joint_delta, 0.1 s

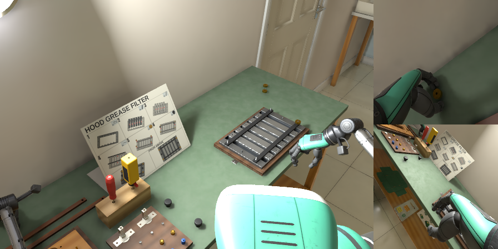R joints 43 86 -16 98 113 -79 -41, 470 -403 152, 0 -1 -100, 63 78 -1, 37, tips 15 21 124, 24 73 126, 7 73 125, -10 40 66, -21 39 60. L joints 77 57 -51 44 60 -56 12, 638 620 15, 0 1 -100, -88 -47 -1, 38, tips 15 -20 124, 24 -74 125, 6 -74 125, -10 -40 66, -21 -39 60. Torso joints 194. Base. Camera -193 266 991, 74 -25 -62, -31 -95 1

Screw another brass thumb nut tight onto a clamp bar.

R501499500500499499501500t500500500m500500500r500500500l499500499 L500499500499500501500497t500497500i500502500m500502500r500500500l500500500 B500500500
